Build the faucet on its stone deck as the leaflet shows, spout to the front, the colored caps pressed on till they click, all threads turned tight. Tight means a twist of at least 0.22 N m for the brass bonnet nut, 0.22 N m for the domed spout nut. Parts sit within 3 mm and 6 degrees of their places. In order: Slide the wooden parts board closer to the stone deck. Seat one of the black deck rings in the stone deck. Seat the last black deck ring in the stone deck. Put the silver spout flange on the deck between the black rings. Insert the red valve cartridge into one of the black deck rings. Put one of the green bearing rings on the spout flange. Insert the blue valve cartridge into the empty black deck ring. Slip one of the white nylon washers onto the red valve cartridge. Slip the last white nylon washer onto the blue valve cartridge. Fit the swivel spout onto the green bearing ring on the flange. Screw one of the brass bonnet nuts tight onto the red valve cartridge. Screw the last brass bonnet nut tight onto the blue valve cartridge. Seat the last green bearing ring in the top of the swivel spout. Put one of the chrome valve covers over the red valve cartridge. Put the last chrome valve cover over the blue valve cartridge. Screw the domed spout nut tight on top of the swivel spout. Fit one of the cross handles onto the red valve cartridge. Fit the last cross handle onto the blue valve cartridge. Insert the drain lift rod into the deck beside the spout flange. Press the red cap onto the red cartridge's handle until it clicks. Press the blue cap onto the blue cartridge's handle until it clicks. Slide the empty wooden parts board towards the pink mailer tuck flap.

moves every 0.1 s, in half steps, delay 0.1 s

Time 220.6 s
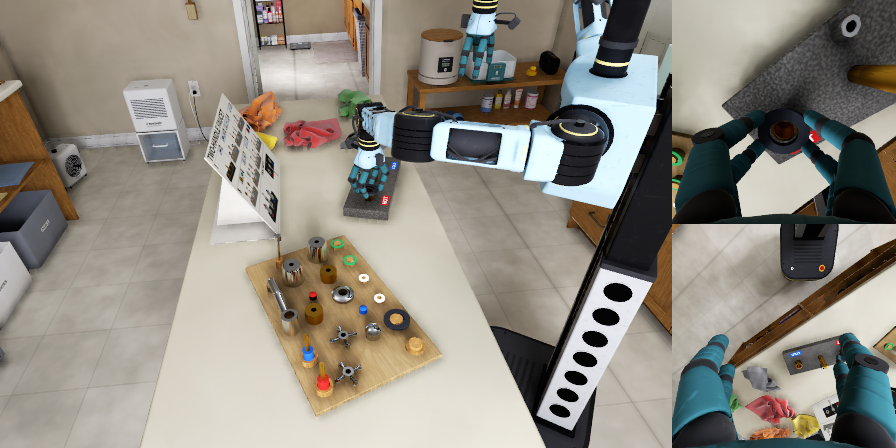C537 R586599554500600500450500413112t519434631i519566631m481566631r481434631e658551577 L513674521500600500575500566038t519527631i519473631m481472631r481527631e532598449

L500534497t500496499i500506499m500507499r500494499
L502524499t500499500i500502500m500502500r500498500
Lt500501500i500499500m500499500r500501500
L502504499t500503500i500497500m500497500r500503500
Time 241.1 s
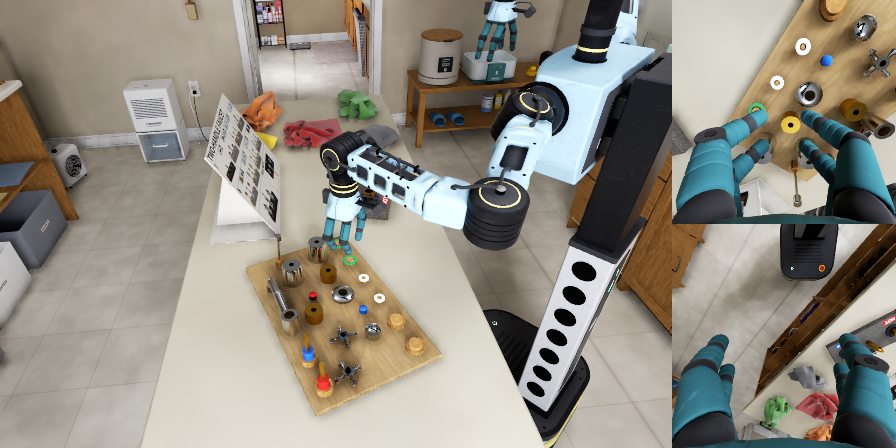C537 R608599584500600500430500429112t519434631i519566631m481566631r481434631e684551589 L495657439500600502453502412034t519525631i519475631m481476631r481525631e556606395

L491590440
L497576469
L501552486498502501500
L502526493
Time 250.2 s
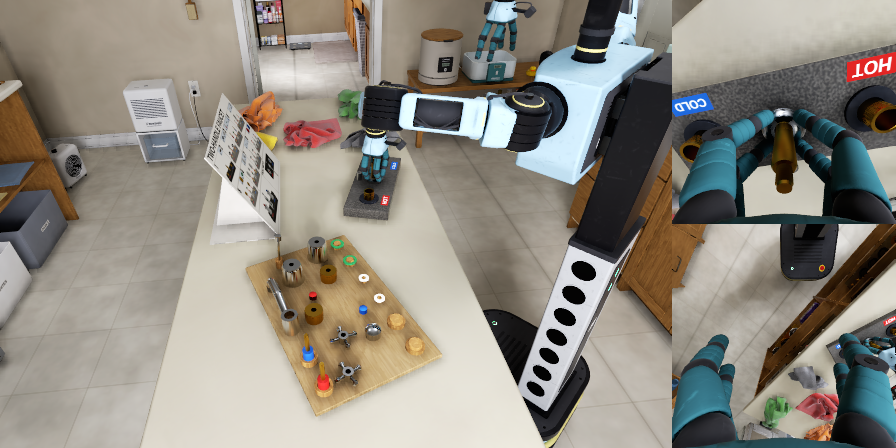C537 R608599584500600500430500429112t519434631i519566631m481566631r481434631e684551589 L519677545500600500458500409020t520517631i519481631m481481631r481519631e518594474

Lt499507500i500494500m500495500r500506500
Lm500495500
Lr500503500
Li500499500r500501500
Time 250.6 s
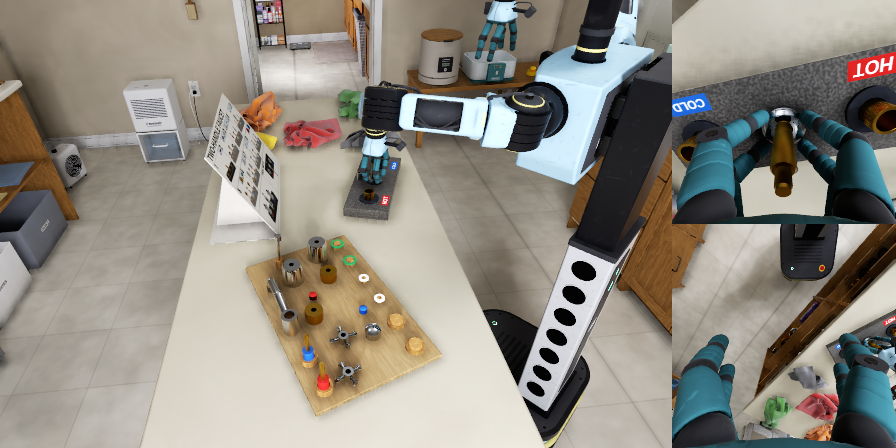C537 R608599584500600500430500429112t519434631i519566631m481566631r481434631e684551589 L519677545500600500458500409032t519524631i519476631m481476631r481524631e518594474

L502496499
L502480499
L502456499
L502424499
L502400499
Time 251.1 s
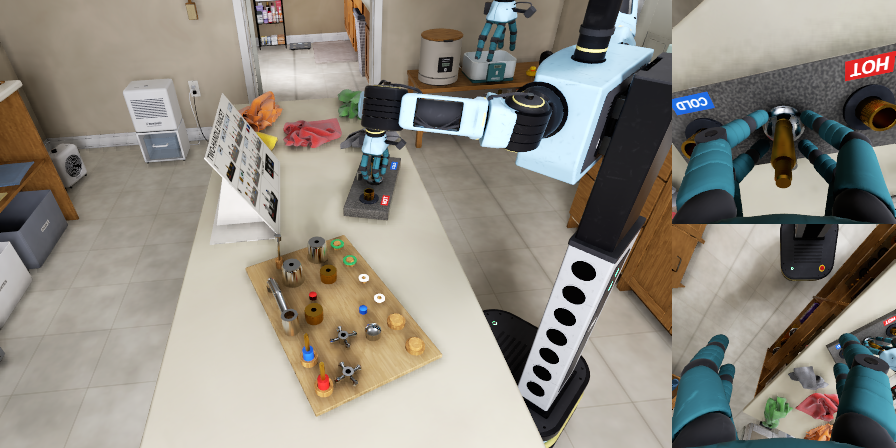C537 R608599584500600500430500429112t519434631i519566631m481566631r481434631e684551589 L519675545500600500458500409033t519524631i519476631m481476631r481524631e518593473

L503396497e501458486
L502408499e504458492
L503438497
hold
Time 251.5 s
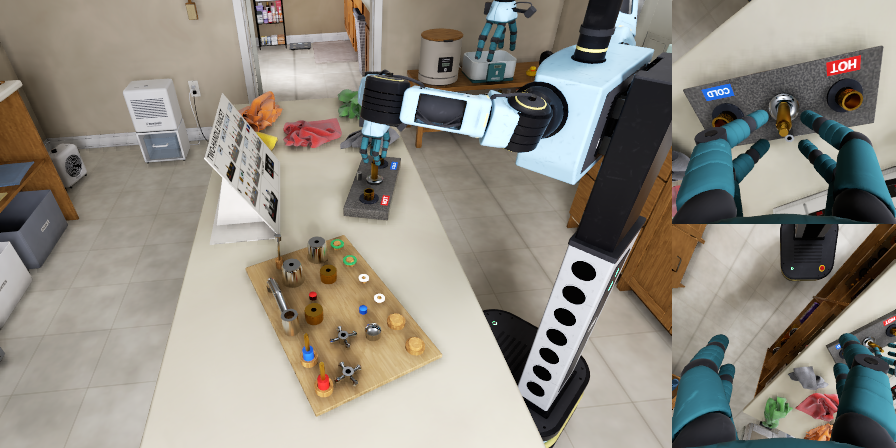C537 R608599584500600500430500429112t519434631i519566631m481566631r481434631e684551589 L519660545500600500458500409033t519525631i519476631m481476631r481524631e518587470

hold
hold
hold
L495498473t500496500i500505500m500505500r500496500
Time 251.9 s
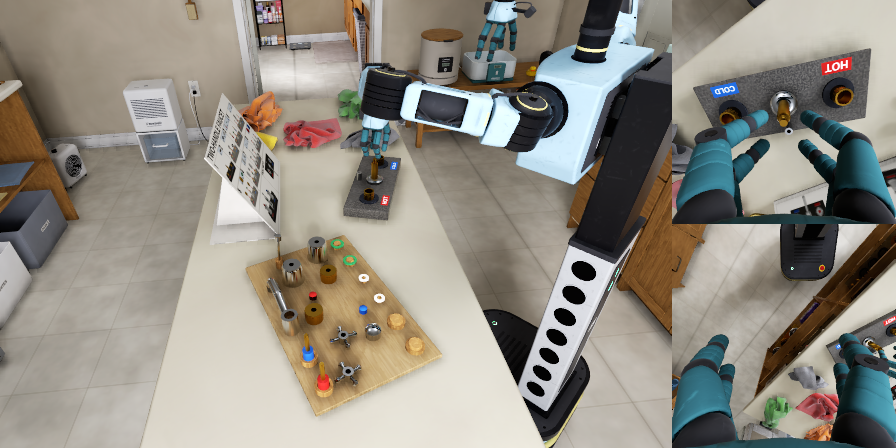C537 R608599584500600500430500429112t519434631i519566631m481566631r481434631e684551589 L519656545500600500458500409033t519525631i519476631m481476631r481524631e518585470

L489496444500498500500
L478496406t500496500r500496500
L472496377i500503499m500503499r500497499
L468496360t500495499i500508498m500508498r500492498
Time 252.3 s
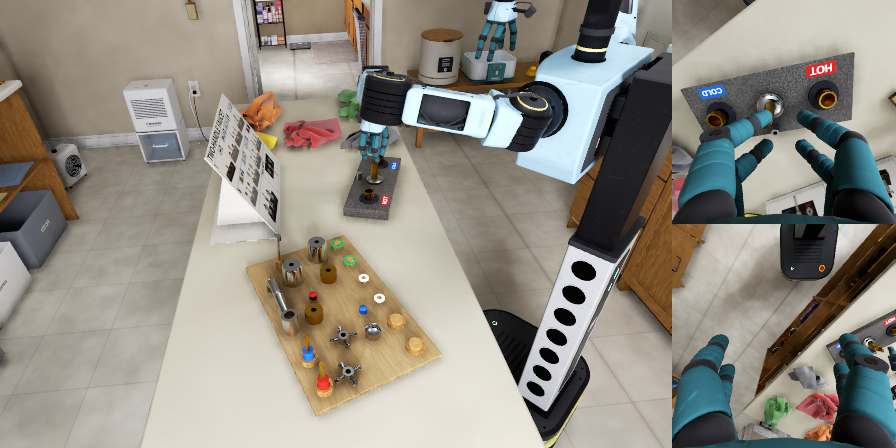C537 R608599585500600500430500429112t519434631i519566631m481566631r481434631e684551589 L517655539500600500458500409025t519521631i519480631m481480631r481521631e517585463

L467496352t500499500i500502500m500502500r500498500
L468496350499498498500t500497499i500506499m500506499r500494499
L468496350t500501501i500497501m500497501r500502501
L468496350
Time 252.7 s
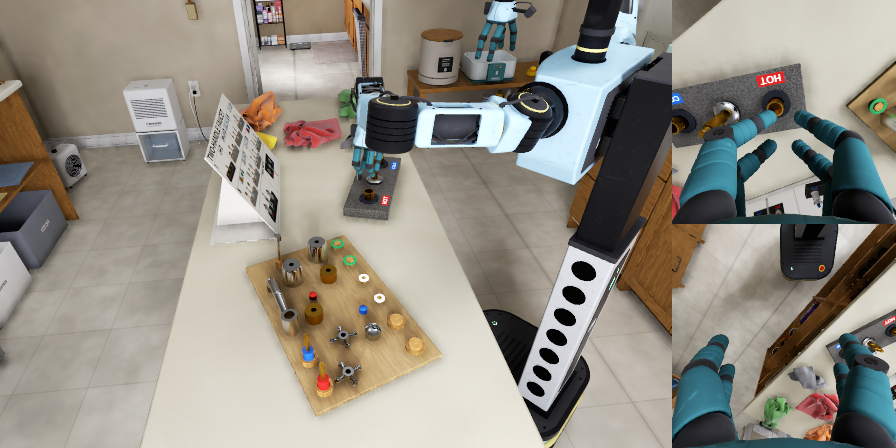C537 R608599584500600500430500429112t519434631i519566631m481566631r481434631e684551589 L512655517500600501459501409018t519518630i519484630m481484630r481517630e518588441

L469496348i500496501m500496501
L469496348497498500500r500502501
L469494348
L468494350e585552402
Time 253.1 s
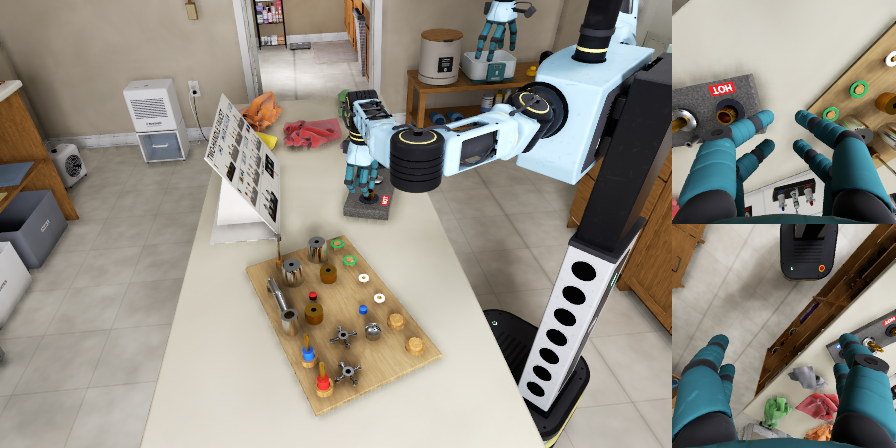C537 R608599584500600500430500429112t519434631i519566631m481566631r481434631e684551589 L507654493500600501459501409021t519519631i519482631m481482631r481518631e527594419

L466496348497498500500
L468496350
L468498350
L468496350497498500500
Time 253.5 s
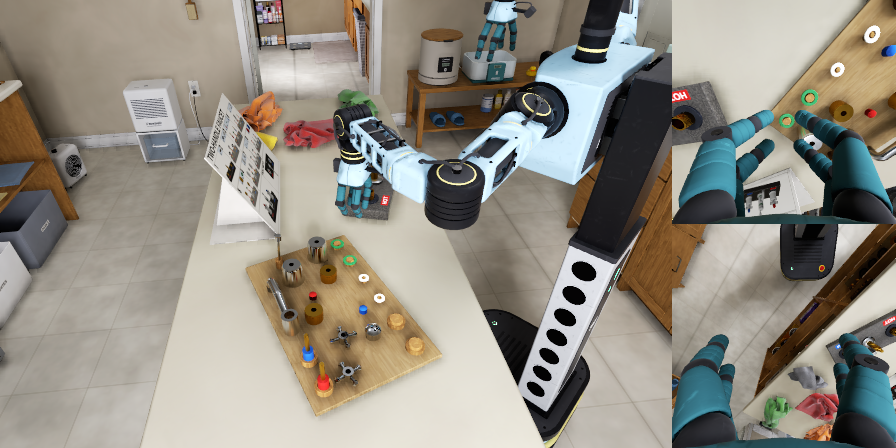C537 R608599584500600500430500429112t519434631i519566631m481566631r481434631e684551589 L500653467500600501460501408021t519519631i519481631m481481631r481519631e541602404

L466496348e573534460
L468494347e567530467
L468494347498498501500e558524475
L468496347e547516481
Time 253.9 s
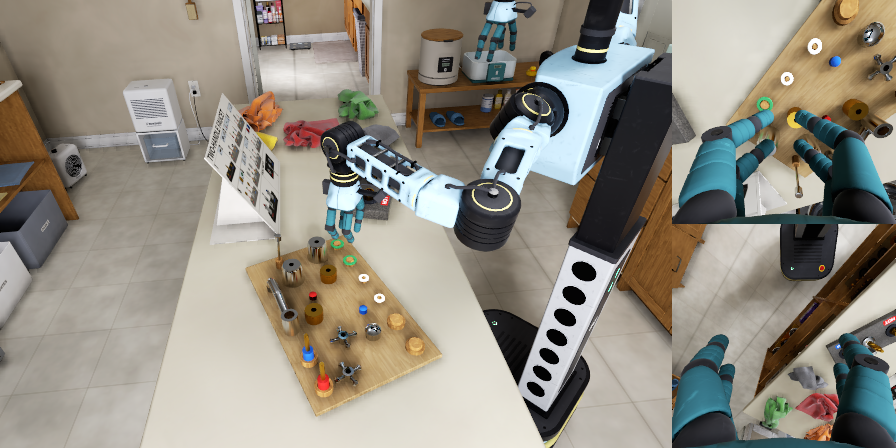C537 R608599584500600500430500429112t519434631i519566631m481566631r481434631e684551589 L495653443501600501461501408021t519519631i519481631m481481631r481519631e553608397

L468496350e540508485
L468494347e526506491
L469494348496498501500
L468494347
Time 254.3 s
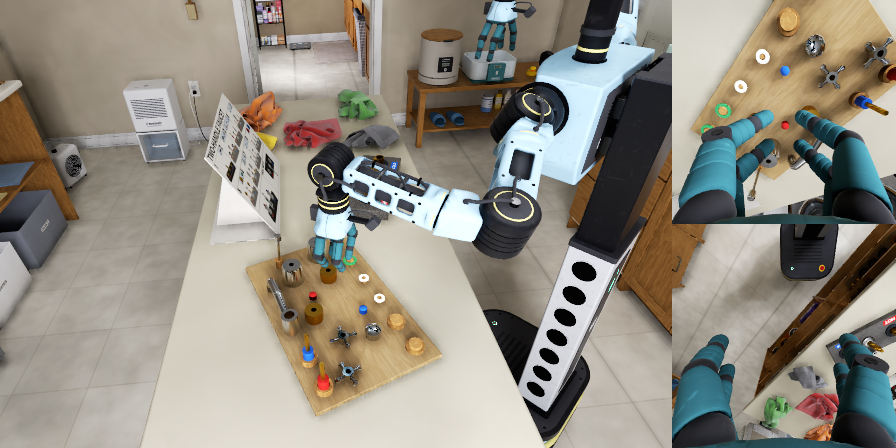C537 R608599584500600500430500429112t519434631i519566631m481566631r481434631e684551589 L490652419501600501462502408021t519519631i519481631m481481631r481519631e560610394

L468494350
L466494348498498501500
L468494350e472480508
L467496352e460482515
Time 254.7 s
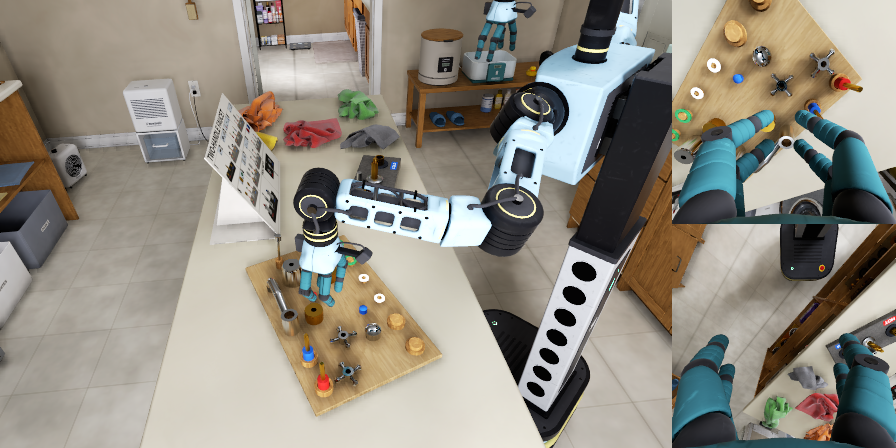C537 R608599584500600500430500429112t519434631i519566631m481566631r481434631e684551589 L485652399501600501463501407021t519519631i519481631m481481631r481519631e560609394

L471500363
L477520389496498501500
L484538422
L492542457
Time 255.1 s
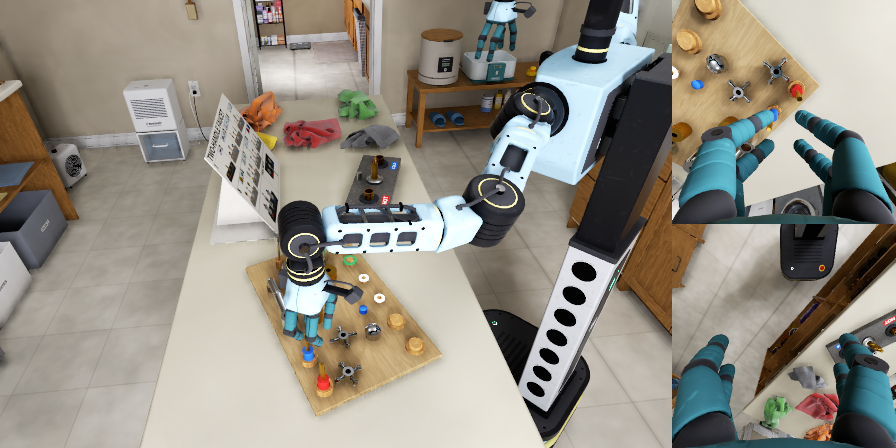C537 R608599584500600500430500429112t519434631i519566631m481566631r481434631e684551589 L480653375501600502463502407021t519519631i519481631m481481631r481519631e553605396

L498532478
L501520492
hold
hold
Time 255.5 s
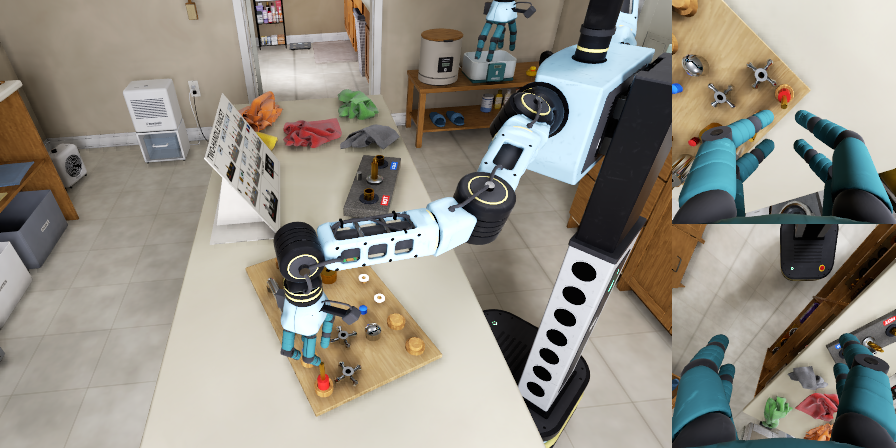C537 R608599584500600500430500429112t519434631i519566631m481566631r481434631e684551589 L479659371501600500464500407021t519519631i519481631m481481631r481519631e551605398

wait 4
L504498502
hold
hold
hold
L503512500
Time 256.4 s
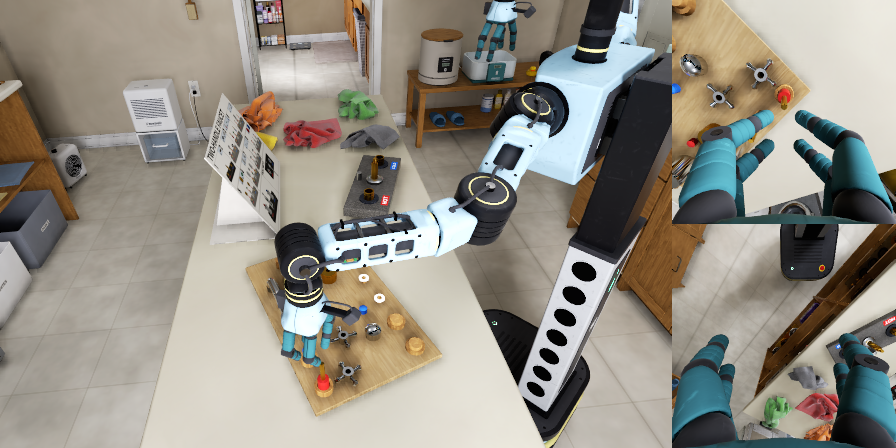C537 R608599584500600500430500429112t519434631i519566631m481566631r481434631e684551589 L479659371500600500464500407021t519519631i519481631m481481631r481519631e551605397

L501528502
L501542502
L501546502
L503540500
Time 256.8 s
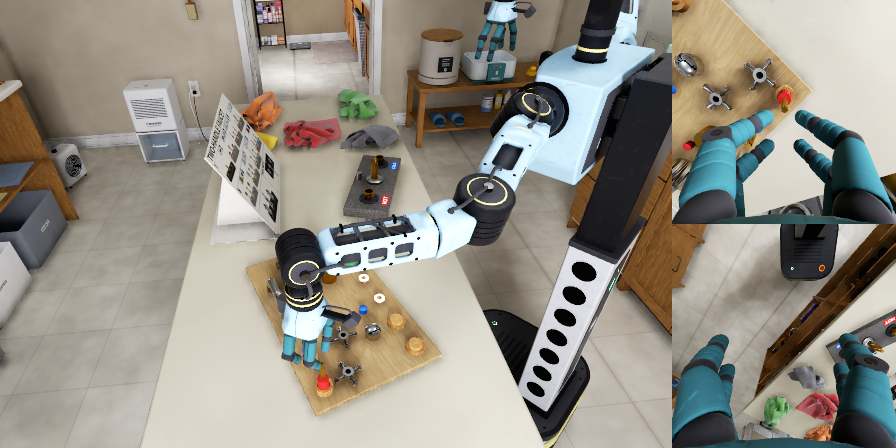C537 R608599584500600500430500429112t519434631i519566631m481566631r481434631e684551589 L479663372501600500464500407021t519519631i519481631m481481631r481519631e551606398

L503532500
L503520500
hold
hold
